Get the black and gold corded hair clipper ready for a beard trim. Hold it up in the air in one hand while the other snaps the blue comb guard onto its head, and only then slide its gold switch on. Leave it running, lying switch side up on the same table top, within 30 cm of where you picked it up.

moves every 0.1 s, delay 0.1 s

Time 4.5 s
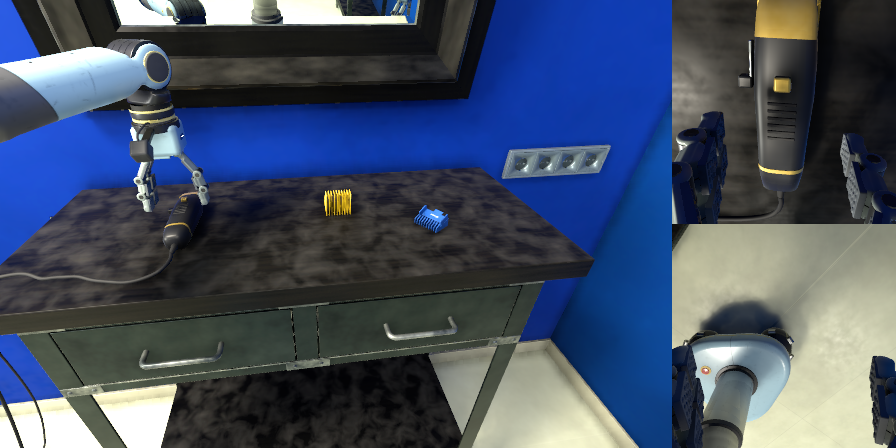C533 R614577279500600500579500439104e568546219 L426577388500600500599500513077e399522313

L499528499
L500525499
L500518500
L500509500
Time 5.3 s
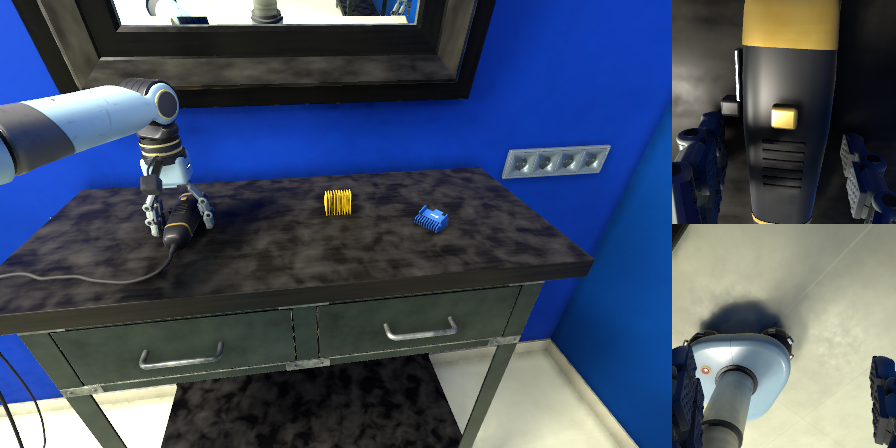C533 R614577279500600500579500439104e568546219 L426588388500600500599500512074e403526311

L500499500500500500460
L500500500500500500460
L500500499500500500460
L499500499500500500490
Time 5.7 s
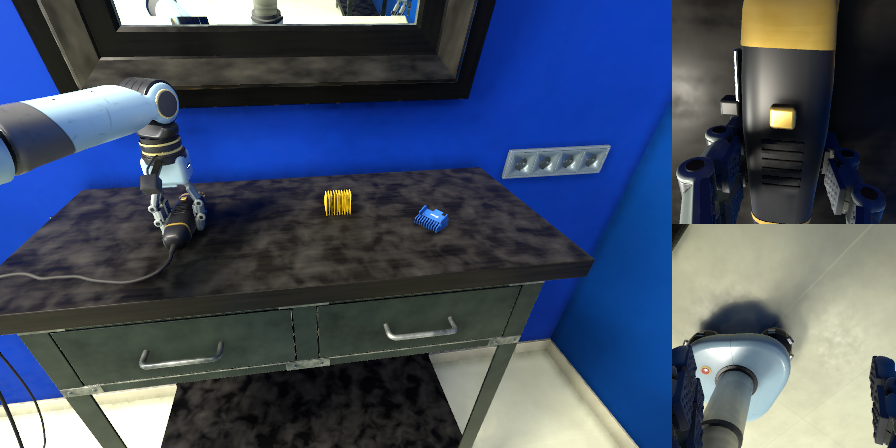C533 R614577279500600500579500439104e568546219 L426588388500600500599500512044e403526311

L499500499500500500490
L499500499500500500490
hold
L500500500
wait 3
L505491498501501499500
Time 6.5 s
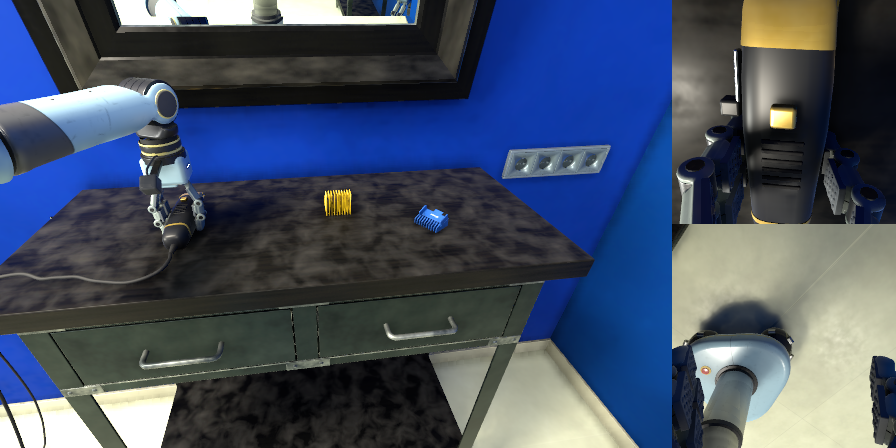C533 R614577279500600500579500439104e568546219 L426588388500600500599500512044e403526311

L512482495502502496500
L525472491504505491500
L537468486505508487500
L549472481506511483500
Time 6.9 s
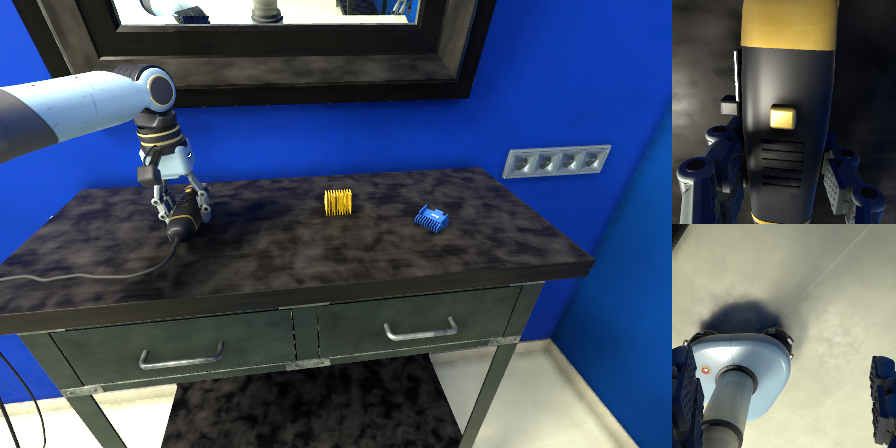C533 R614577279500600499579500439104e568546219 L433581385508600504599492507044e398524310

L556479478507513480500
L560484477507513479500
R499499500501500500471 L561484477508513478500
R496498504504497502500 L561483477508513478500
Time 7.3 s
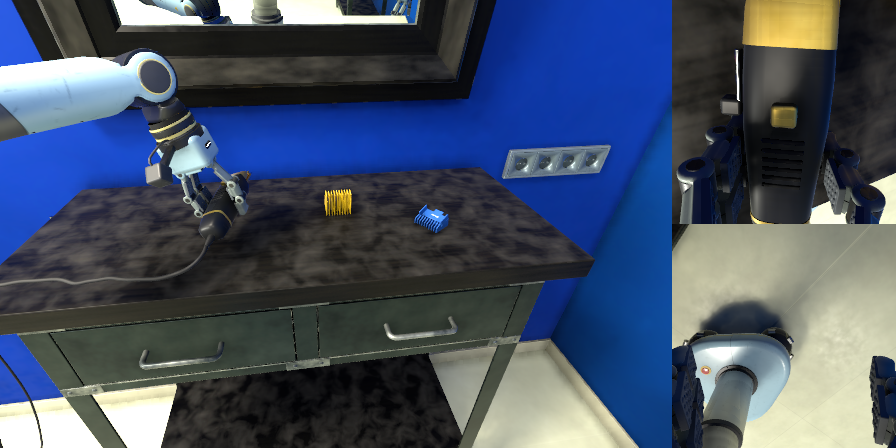C533 R614577279500600500579500439104e568547219 L458573376538592510592464484044e389519305

R491496509508494505500 L560483477508513478500
R483492517514489509500 L560482477508513478500
R476489524520486512500 L560483476508513478500
R472487528524483514500 L559482476508513479500
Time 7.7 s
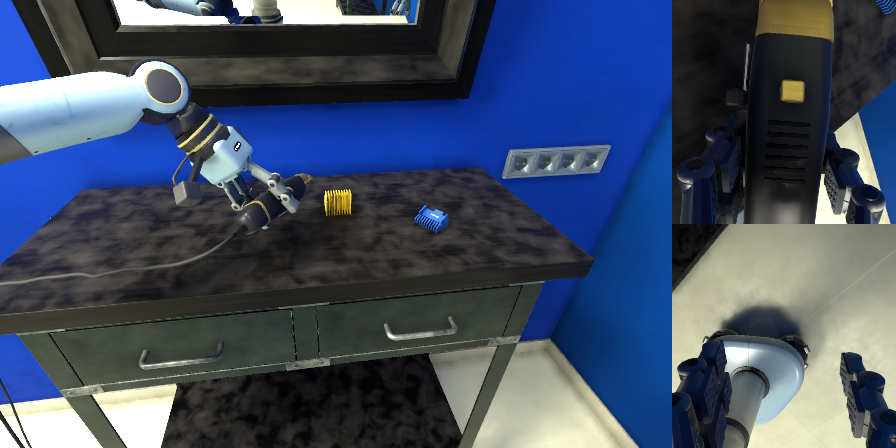C533 R607574286488598517586519453075e568547217 L482568366565576509573442463043e391526301

R471486528525483515500 L559483476508513479500
R470485529525482516500 L558483477509512479500
R470485529525482516500 L558483477509512479500
R470484529525482516500 L557483476508512480500
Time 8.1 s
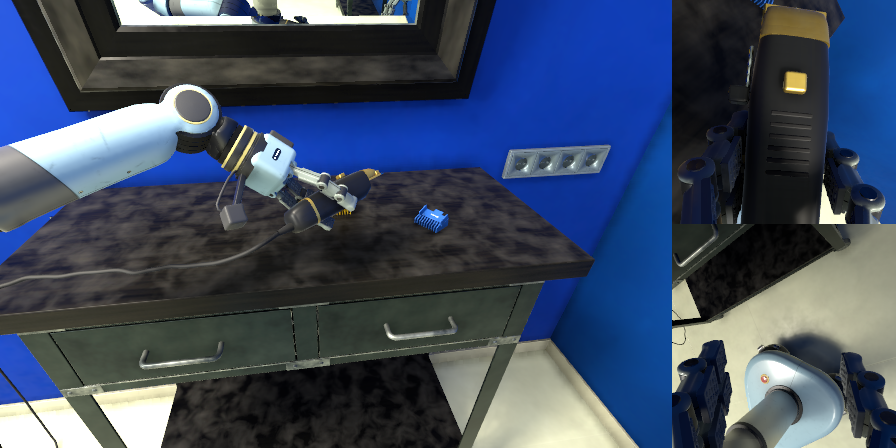C533 R595569298462583541587547486075e570548214 L505562357585553503545430444043e404540295

R470484528525482515500 L557483476508513480500
R471483527525482515500 L557484476508513480500
R471483527525482516500 L556484476508513479500
R471483527525482516500 L556484475508513479500
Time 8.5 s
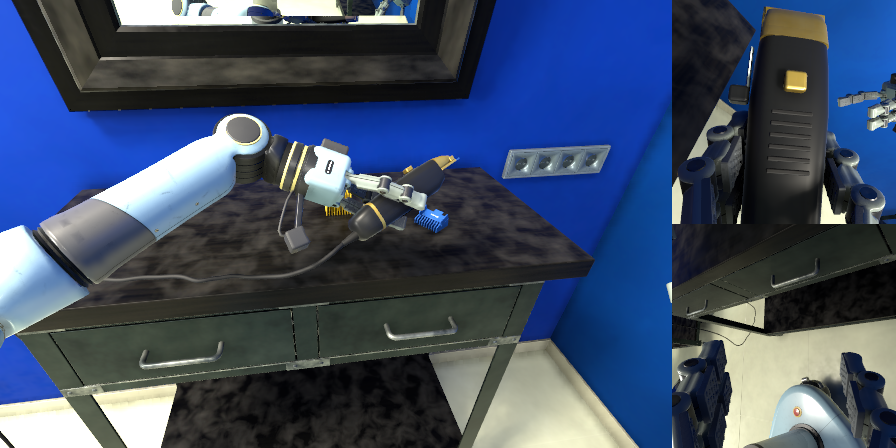C533 R585563307438560551576561521075e571547216 L526556348595530491517429432043e420550291

R471483526525483515500 L556484475508513480500
R471484525525483515500 L555484476508512481500
R473485523523484514500 L552485477508512481500
R478487519518487511500 L541488481506510485500
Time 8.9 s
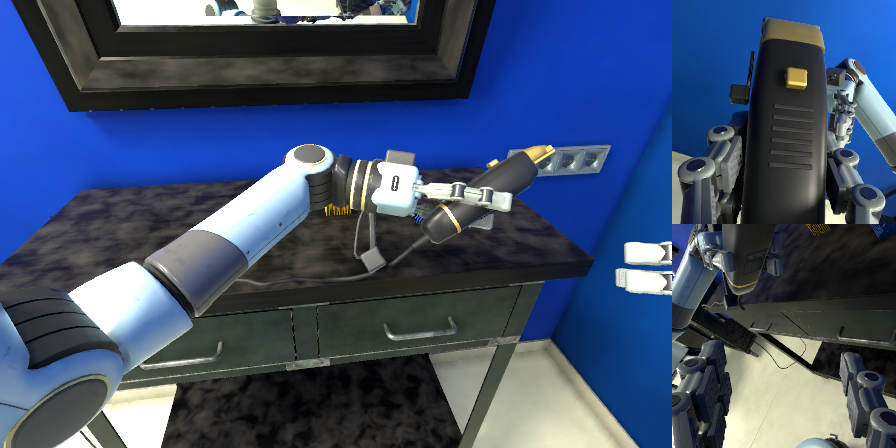C533 R572556319414523546550560563075e573538229 L551549337596501473480438424043e449555287

R485491512512491507500 L528491486504507490500
R492495505506496503500 L513495493502503495500
R497497501502499501500 L504498497
hold
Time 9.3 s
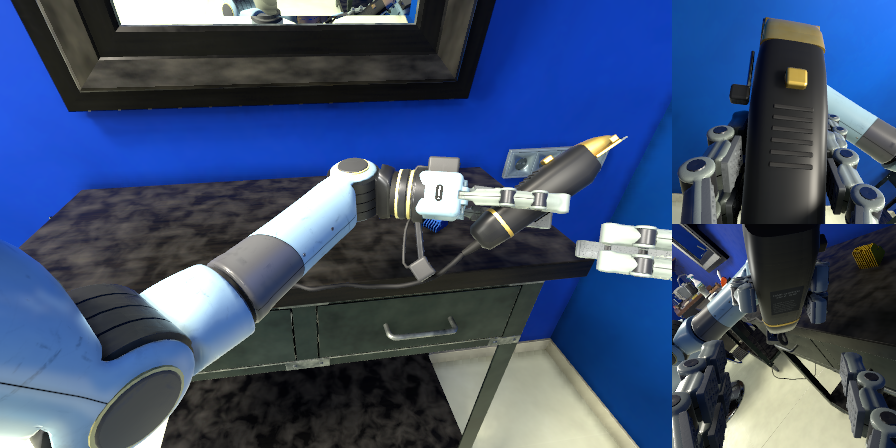C533 R568554323409512541540555573075e574532235 L559547333594493467469443424043e458553287

hold
hold
R500500499
hold
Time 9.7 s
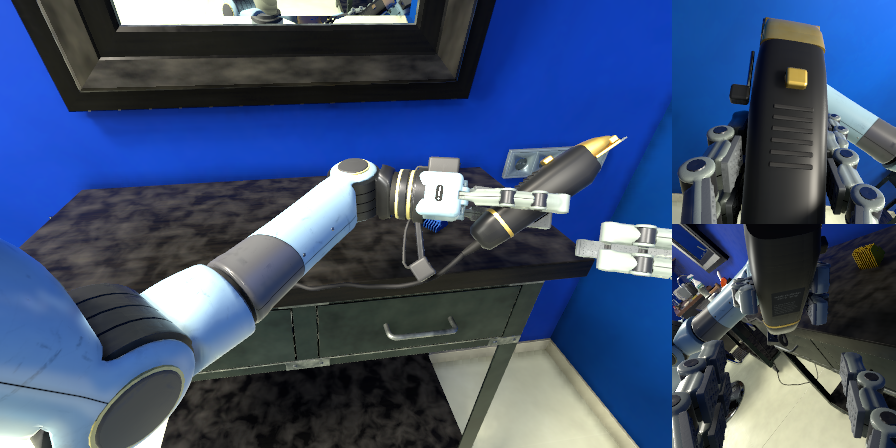C533 R568554323409512541540555573075e574532235 L559547333594493467469443424043e458553287

L500498499
hold
hold
L500499499501500499500
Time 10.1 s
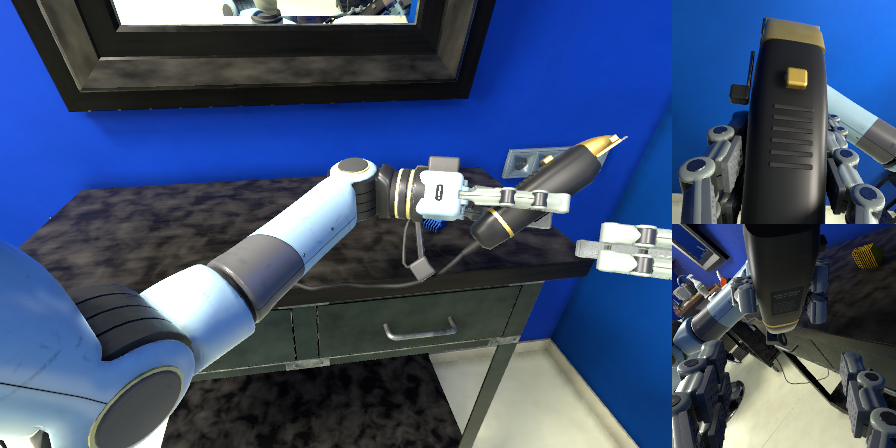C533 R568554323409512541540555573075e574532235 L559547333594493467470443423043e458554287

hold
hold
hold
hold
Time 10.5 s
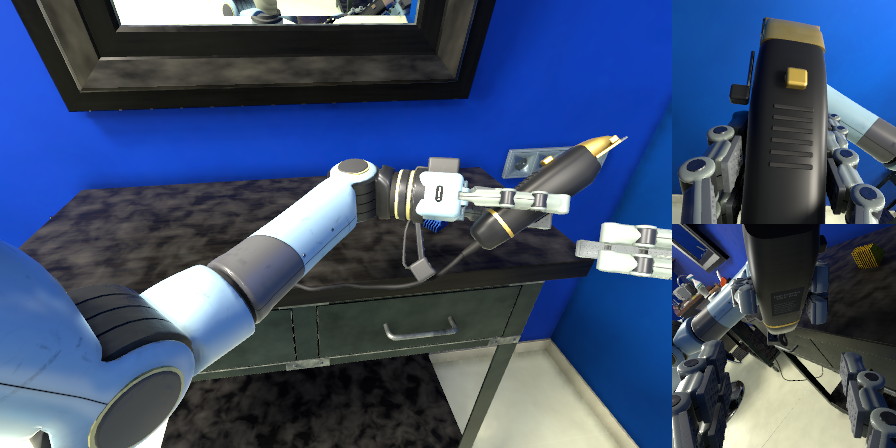C533 R568554323410512541540555573075e574532235 L559547333594493467469444423043e458554286

hold
hold
hold
hold
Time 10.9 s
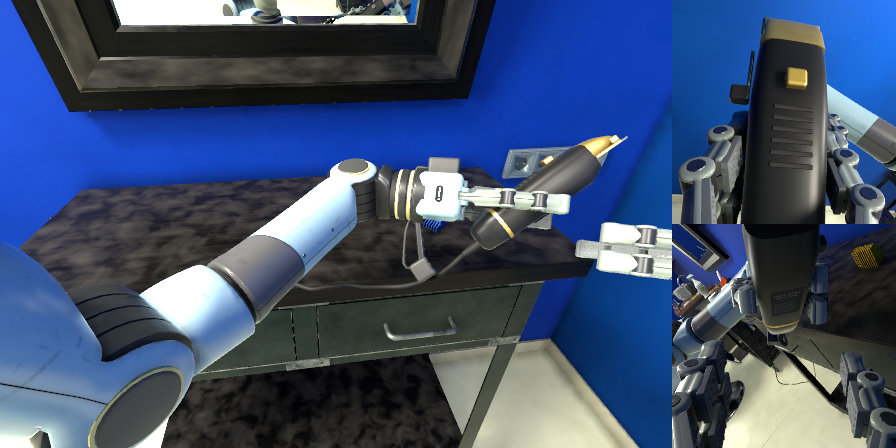C533 R568554323410512541540555573075e574532235 L559547333594493467469444423043e458554286

hold
hold
hold
hold
